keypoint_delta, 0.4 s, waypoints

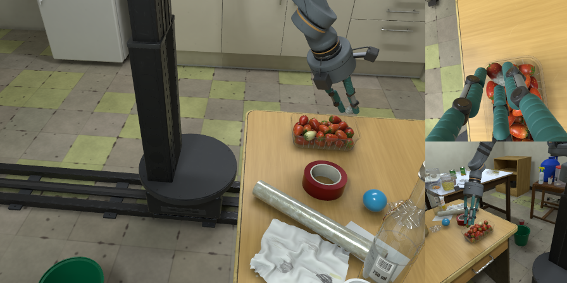R 361 551 836, 50 85 16, 41 -7 -91, 27. Base. Camera 1386, 0 63 78, 100 0 0

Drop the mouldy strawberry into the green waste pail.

R491489490548468499528476501
